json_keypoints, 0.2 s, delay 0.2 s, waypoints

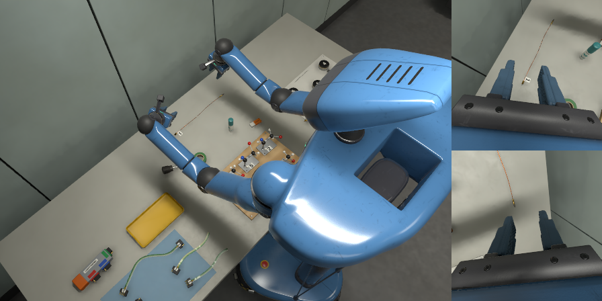R 752 -187 239, 31 -2 -95, 95 -3 31, 40. L 732 112 249, 34 -66 -67, -94 -31 -16, 40. Base. Camera -119 577 1608, 35 -32 -88, -71 -70 -3
{"right": {"points": [714.7, -184.4, 352.9, 723.6, -186.4, 229.5, 780.2, -188.4, 248.1]}, "left": {"points": [691.6, 190.8, 329.8, 703.9, 102.7, 243.9, 759.9, 121.3, 253.7]}, "base": [0.0, 0.0, 0.000]}

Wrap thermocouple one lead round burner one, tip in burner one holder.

{"right": {"points": [750.2, -206.0, 364.9, 740.2, -205.4, 241.6, 798.9, -209.7, 251.2]}, "left": {"points": [730.6, 173.6, 334.9, 733.9, 83.1, 250.7, 791.0, 99.8, 256.1]}, "base": [-0.5, 0.1, 0.000]}
